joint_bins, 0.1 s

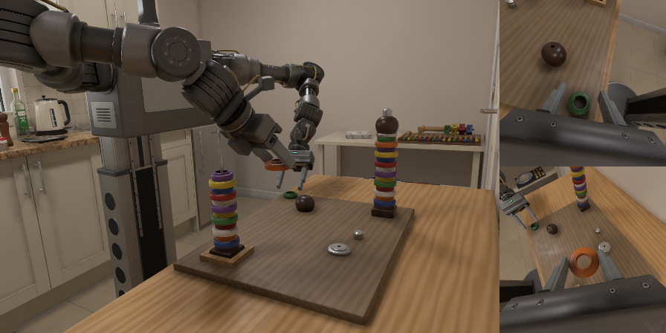R joints 98 42 -105 101 -34 17 -101, 580 -123 227, 15 70 -70, 98 -20 1, 54. L joints 80 65 -122 125 -15 -2 -125, 388 218 61, 17 -70 -69, -97 -23 0, 60. Torso joints 730. Camera 989 -715 379, -61 76 -22, 78 62 -5

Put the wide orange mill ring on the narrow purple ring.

136 134 132 137 122 127 137 102 128 129 128 128 128 129 127 138 128
